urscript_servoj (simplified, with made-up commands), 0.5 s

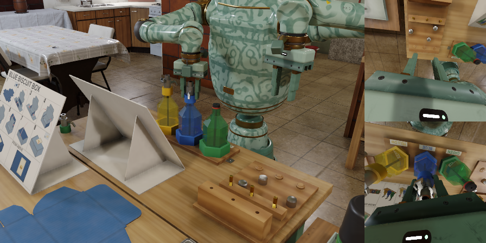R joints 87 9 -85 104 119 -117 -75, 385 32 194, 0 1 -100, -48 88 1, 40. L joints 142 81 -123 116 141 -118 73, 391 410 306, 1 -1 -100, 0 -100 1, 39. Torso joints 315. Base. Camera 1096 867 590, -57 -71 -42, -78 63 1
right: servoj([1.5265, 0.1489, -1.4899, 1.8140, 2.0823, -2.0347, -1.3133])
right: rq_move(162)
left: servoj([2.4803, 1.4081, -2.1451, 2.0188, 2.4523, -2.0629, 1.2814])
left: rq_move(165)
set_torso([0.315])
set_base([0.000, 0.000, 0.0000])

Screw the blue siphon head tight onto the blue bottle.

right: servoj([1.5369, 0.1406, -1.4953, 1.8047, 2.0956, -2.0408, -1.3111])
right: rq_move(127)
